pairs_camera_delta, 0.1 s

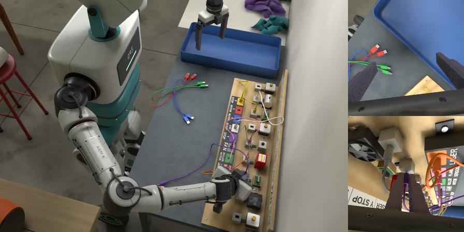R 259 220 1167, 46 0 89, -76 -52 39, 11. L 165 -343 1442, 0 60 80, 82 -46 35, 128. Base. Camera 1124, 1 -60 -80

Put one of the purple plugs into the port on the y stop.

R: position x=-2 y=+10 z=+9 rotation rx=-0.7 ry=-0.6 rz=+0.4 grip=-11 | L: position x=+1 y=+0 z=+0 | base forward=+0 left=+0 turn_left=+0.0
